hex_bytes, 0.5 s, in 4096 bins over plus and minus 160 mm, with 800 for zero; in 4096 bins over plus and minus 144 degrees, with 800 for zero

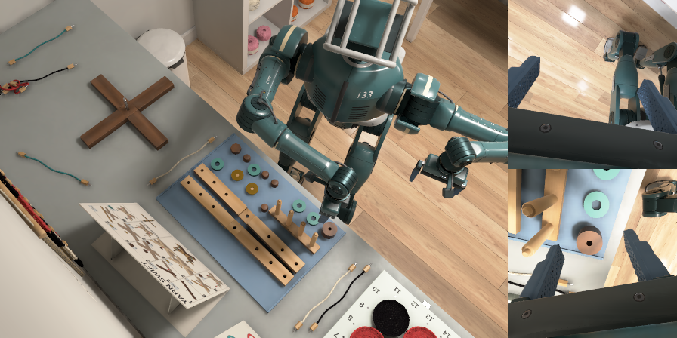R 257 1427 584, -7 100 3, 31 0 95, 68. L 559 1340 625, 0 100 1, -91 0 42, 110. Base. Camera 2370, 3 89 45, 100 -3 0

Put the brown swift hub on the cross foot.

62076FB2880E807752626800800800800800800000800800800
